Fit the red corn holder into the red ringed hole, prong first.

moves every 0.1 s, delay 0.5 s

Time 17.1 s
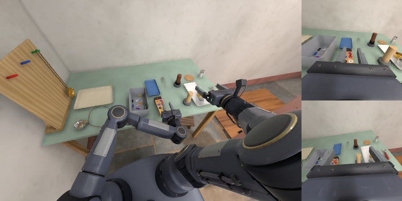C550 R573597354482530594598503518110e540532255 L525641361485514598599500516034e460615319

hold
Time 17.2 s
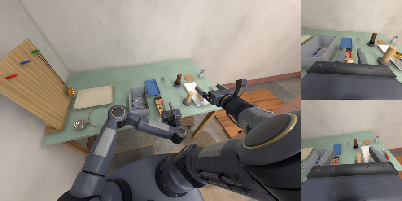C550 R573597354482530594598503518110e540532255 L525641361485514598599500516034e460615319

done
